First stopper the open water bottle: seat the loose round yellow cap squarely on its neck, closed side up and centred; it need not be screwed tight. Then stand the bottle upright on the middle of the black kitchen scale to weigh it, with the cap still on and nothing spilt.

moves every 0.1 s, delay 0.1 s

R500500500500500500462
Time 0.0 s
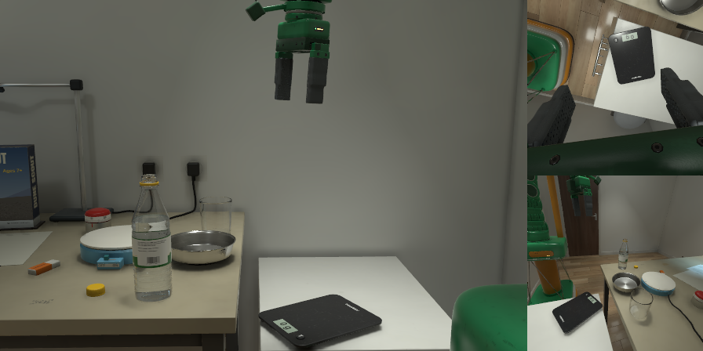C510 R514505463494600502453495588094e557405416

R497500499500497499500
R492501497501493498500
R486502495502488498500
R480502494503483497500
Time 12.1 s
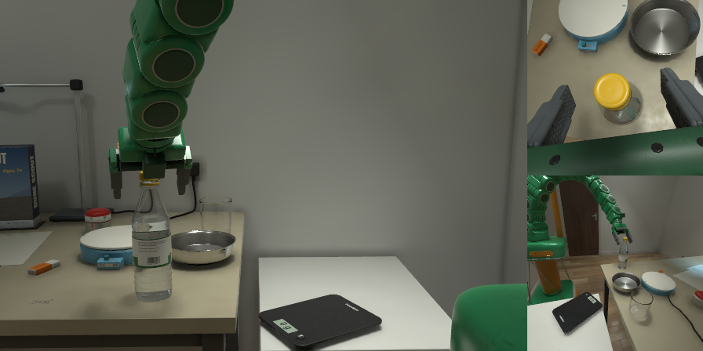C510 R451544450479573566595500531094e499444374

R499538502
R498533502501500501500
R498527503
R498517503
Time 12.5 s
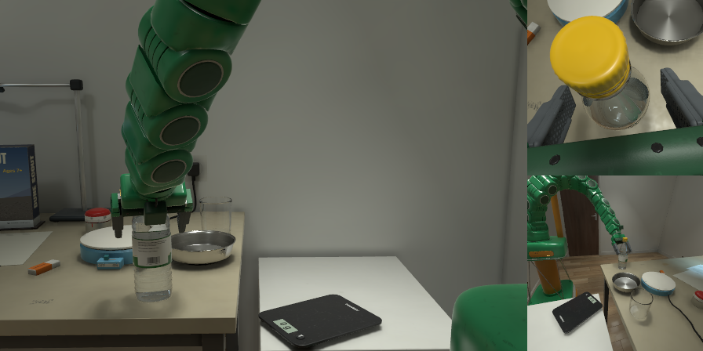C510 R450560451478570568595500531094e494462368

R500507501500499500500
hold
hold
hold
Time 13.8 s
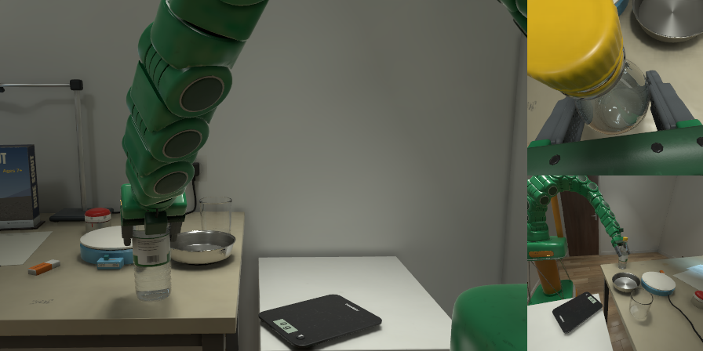C510 R450562452477570568595500532065e493466369

R500477500
R500482500
R499491500
hold
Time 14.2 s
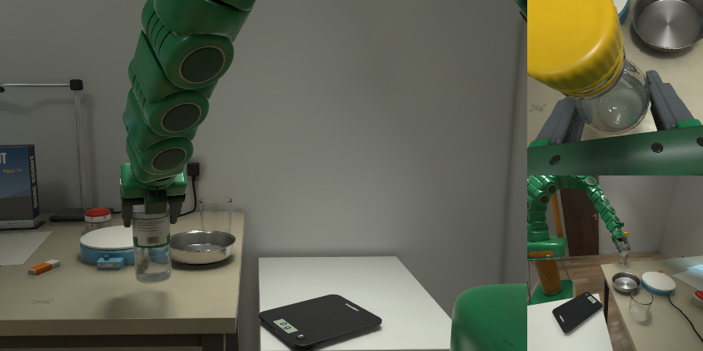C510 R450554452477570568595500531065e495459370

hold
hold
R509499506500503500500
R519499513500506500500
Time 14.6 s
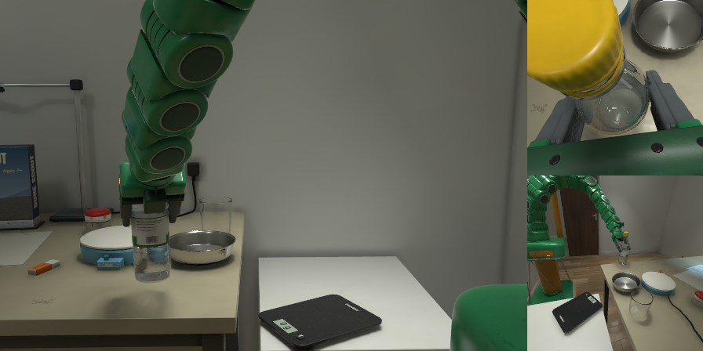C510 R450554452478570568595500531065e495458370

R528499519500508500500
R535499523501510500500
R540500525501512500500
R544501525500513500500
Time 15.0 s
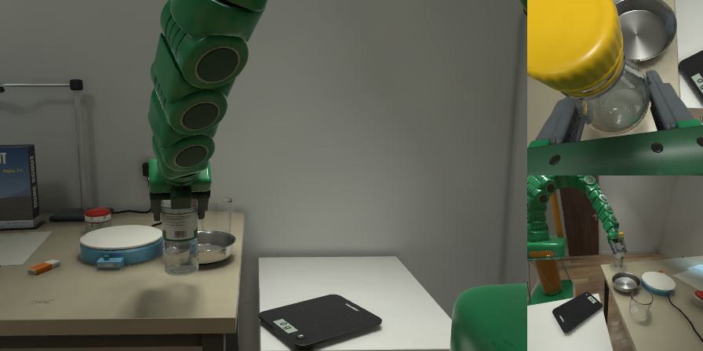C510 R464554461487569571598500518065e497458373

R546502524500513499500
R546502522500513499500
R546502520500512500500
R546502519500512500500
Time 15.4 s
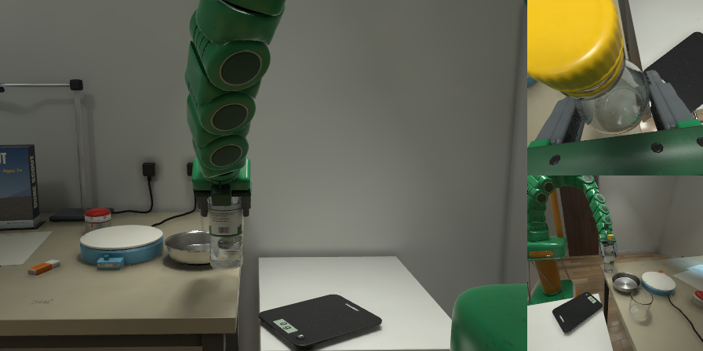C510 R484556471501570572600500499065e500458380

R544502517500512500500
R539502513500511500500
R530501509500508499500
R519500506500505499500
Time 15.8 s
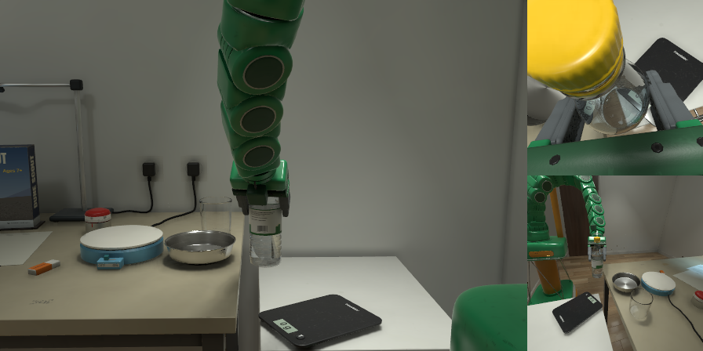C510 R502557478513570570598500482065e503459386

R509499503
hold
R500498499
hold
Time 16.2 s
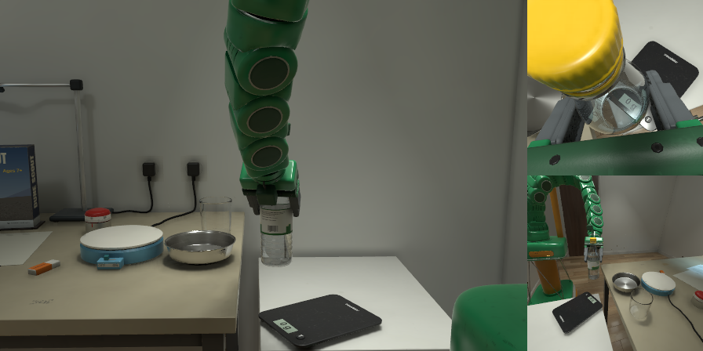C510 R506557479515570570598500479065e504459388

hold
hold
R509500506
R519502513
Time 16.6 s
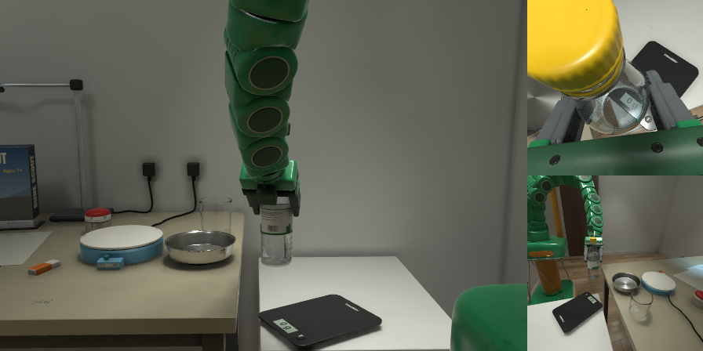C510 R506557479515570570598500479065e504459388

R529504520
R537506524
R539514525
R538521524
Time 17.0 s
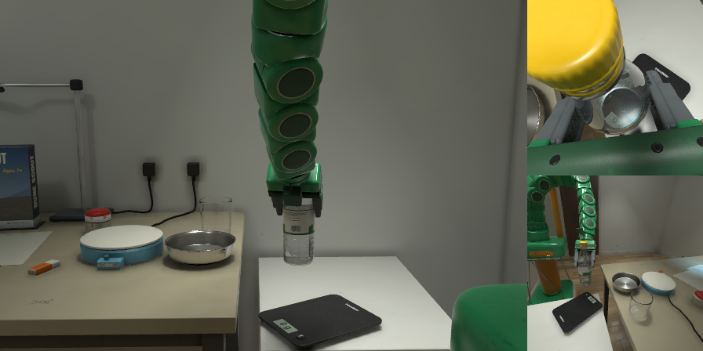C510 R520560489514570570598500480065e507462394

R530528519
R522533513
R512530507
R506524503
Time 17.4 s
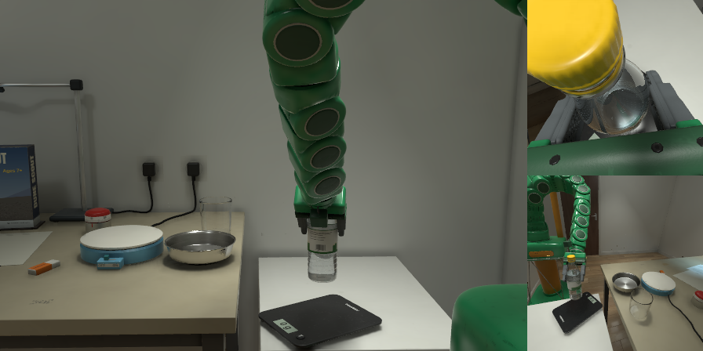C510 R531574496515570570598500479065e509478401

R503521501
R503520500
R501517499
R500514499
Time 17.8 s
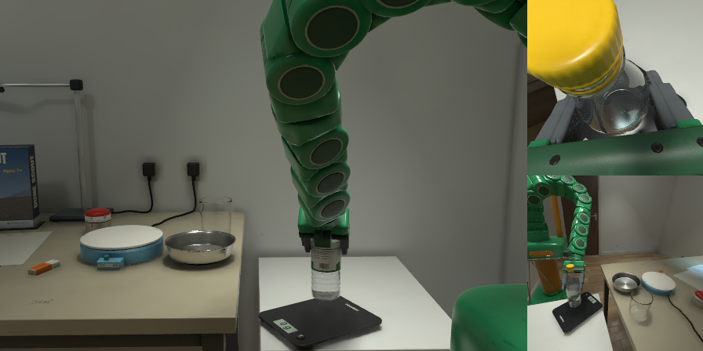C510 R533583497515570570598500479065e509489402

R500512499
R501511499
R501511500
R500511500
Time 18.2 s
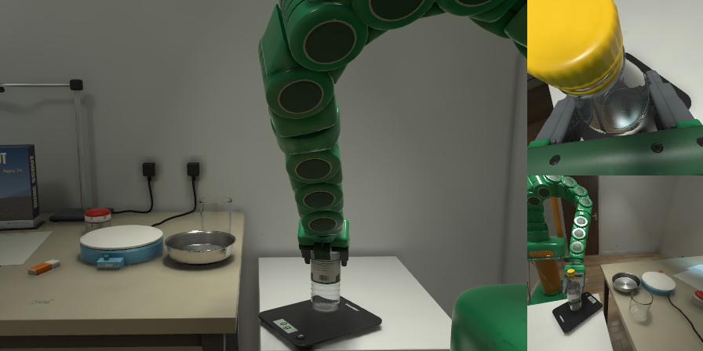C510 R533589497515570570598500480065e508494404

R500511499500501500500
R500509499
R500507500
R500504500
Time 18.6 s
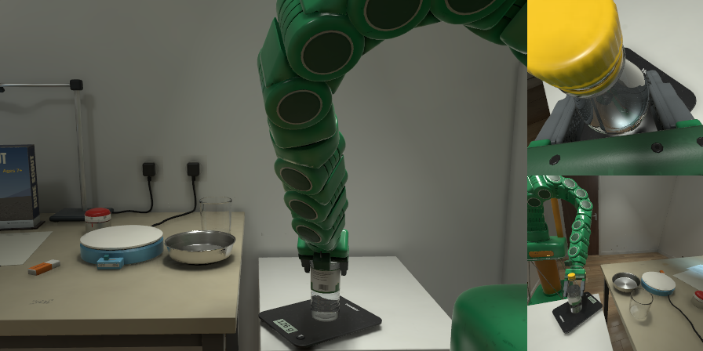C510 R533593497515570570598500479065e508497405

hold
hold
hold
R501505501499500500511
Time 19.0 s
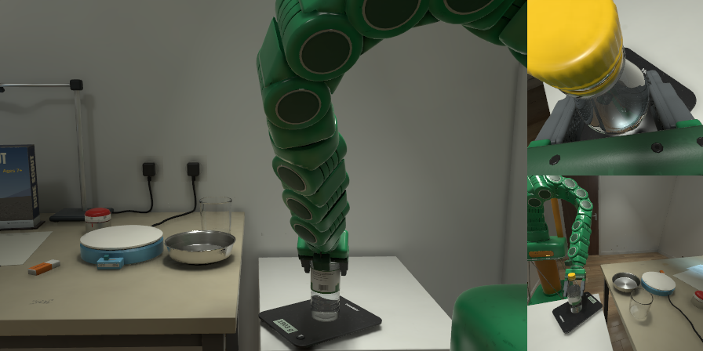C510 R533593497515569571598500479065e508497405

hold
hold
hold
R498496494500500500518e496493499
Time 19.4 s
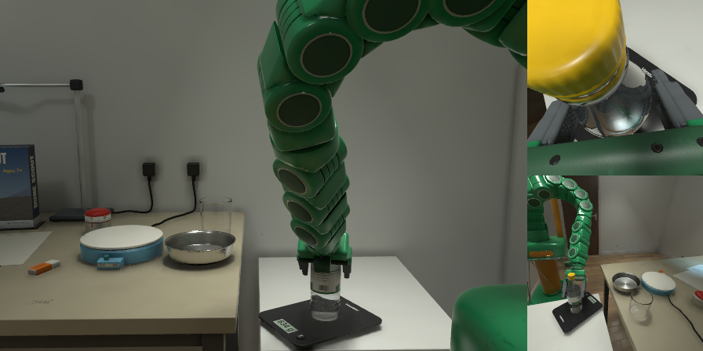C510 R533594497515570570598500479076e508498406

R496492484e491487492
R495486474500500500500
R493477467
R492468468
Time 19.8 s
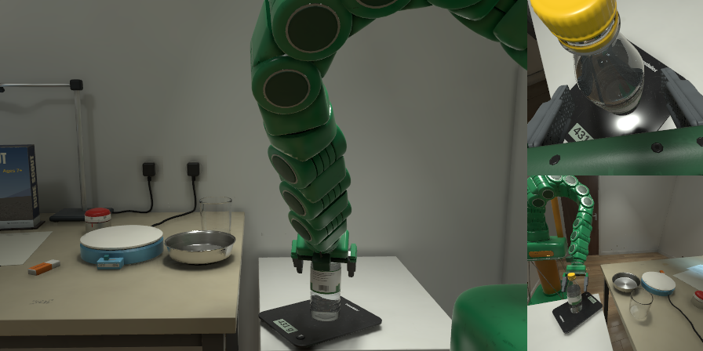C510 R531590489515570570598500479094e505492403

R495459475
R495453483
R497452488
R499457491
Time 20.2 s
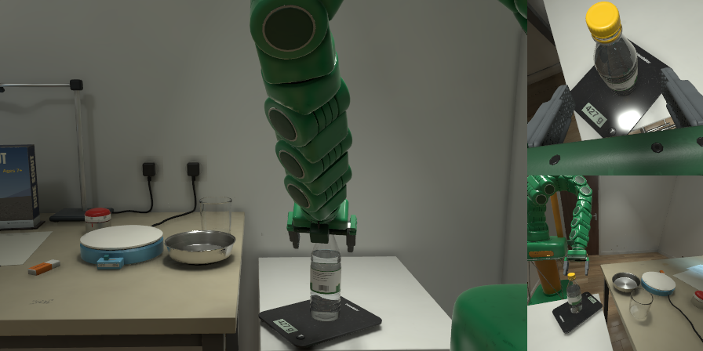C510 R529571479514570570598501479094e505477389

R499468494
R499480497
R500491499
hold
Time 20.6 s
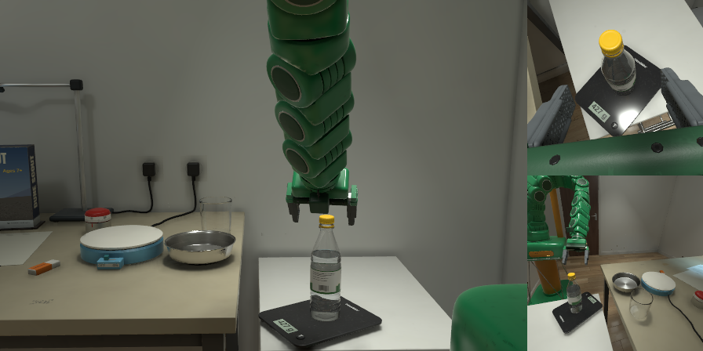C510 R528559476515570570598500479094e509466381

hold
hold
R500499500
hold
hold
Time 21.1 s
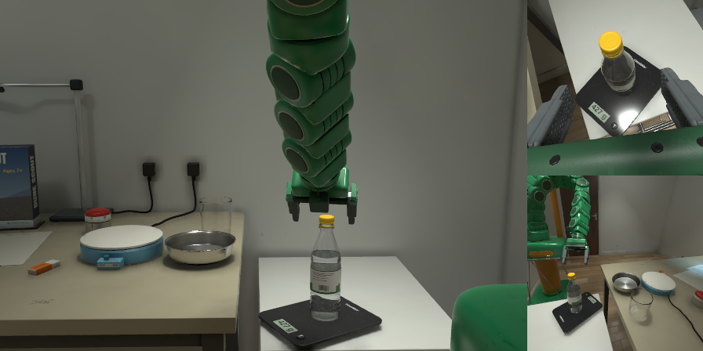C510 R528559476515570570598500479094e509466381

hold
hold
hold
hold
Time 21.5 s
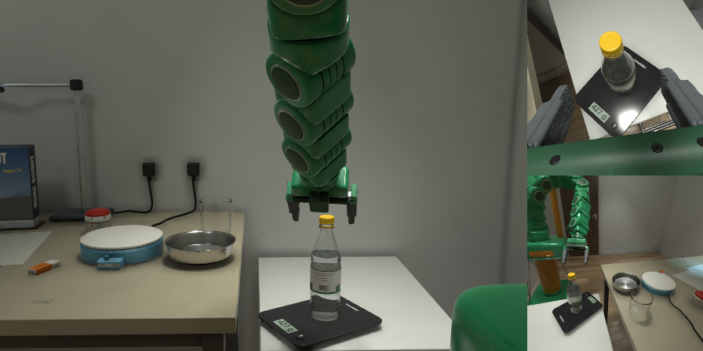C510 R528559476515570570598500479094e509466381

hold
hold
hold
hold
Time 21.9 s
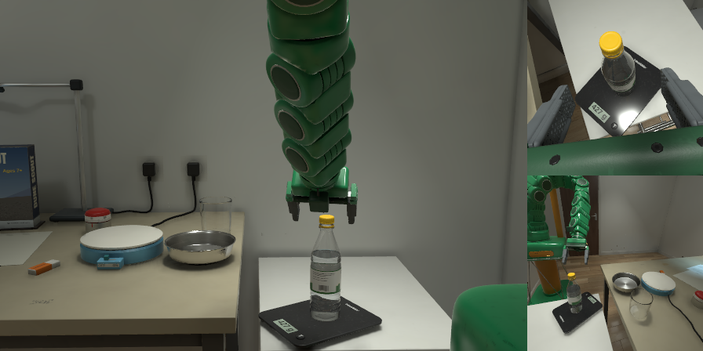C510 R528559476515570570598500479094e509466381

done
